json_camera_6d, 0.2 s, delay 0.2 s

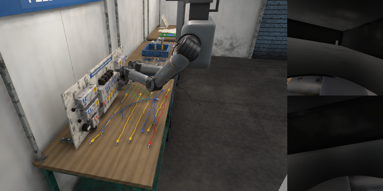R -166 -115 1808, -34 77 54, 22 -49 84, 14. L -202 -59 1653, -31 67 67, 22 -64 74, 14. Base. Camera 871, -2 -87 -49
{"right": {"position": [-0.166, -0.115, 1.808], "rotation": [-0.912, -0.410, 0.004, 0.224, -0.490, 0.843], "gripper": 0.014}, "left": {"position": [-0.202, -0.059, 1.653], "rotation": [-0.927, -0.371, -0.050, 0.216, -0.638, 0.740], "gripper": 0.014}, "base": [0.000, 0.000, 0.000]}

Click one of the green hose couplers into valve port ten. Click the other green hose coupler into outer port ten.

{"right": {"position": [-0.172, -0.117, 1.807], "rotation": [-0.906, -0.424, -0.007, 0.223, -0.490, 0.843], "gripper": 0.000}, "left": {"position": [-0.208, -0.062, 1.652], "rotation": [-0.921, -0.384, -0.065, 0.210, -0.631, 0.747], "gripper": 0.000}, "base": [0.000, 0.000, 0.001]}
